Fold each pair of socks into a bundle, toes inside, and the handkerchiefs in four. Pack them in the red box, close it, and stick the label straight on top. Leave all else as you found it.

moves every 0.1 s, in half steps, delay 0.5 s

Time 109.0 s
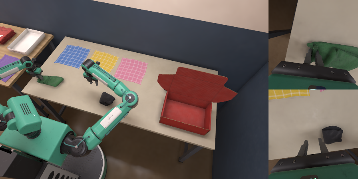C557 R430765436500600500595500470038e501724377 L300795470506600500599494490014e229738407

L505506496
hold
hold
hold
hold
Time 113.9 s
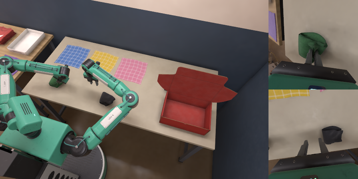C557 R430765436500600500595500470038e501724376 L344790459445582518578557476008e286716440

L521496492e530480500
L533496488e543474500
L538496487e545484504
L533494488e536496505
L524494489499500498504e522500503
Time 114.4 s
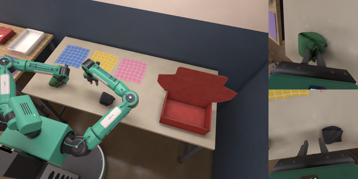C557 R430765436500600500595500470038e501724376 L344790459445582517578557476023e286716440

L514488495496500488500
L504480499494500479504
L493468500492500476500
L491460502491500474504
L490454503492500473500
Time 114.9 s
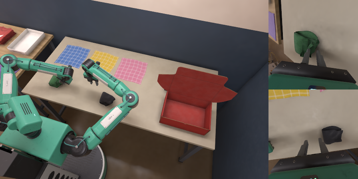C557 R430765436500600500595500470038e501724376 L352789456445582517578557476023e296711441

L488454504494500475500
L486454508492500476500
L483456510491500474503e440502477
L478456514492500473500
L476454518492500473500
